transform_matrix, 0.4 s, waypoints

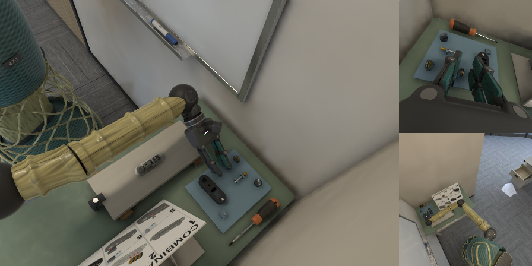R 935 66 844, 77 -29 -58, -35 -94 0, 26. Base. Camera 971 -269 1595, -17 46 -87, 87 49 10
matrix: 0.541 -0.349 0.766 0.935 -0.199 -0.937 -0.286 0.066 0.817 0.002 -0.576 0.844; gripper: 0.026
base: 0.000 0.000 0.000

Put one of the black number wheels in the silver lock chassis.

matrix: 0.535 -0.348 0.770 0.935 -0.203 -0.938 -0.282 0.066 0.820 -0.005 -0.572 0.828; gripper: 0.018
base: 0.000 0.000 0.001
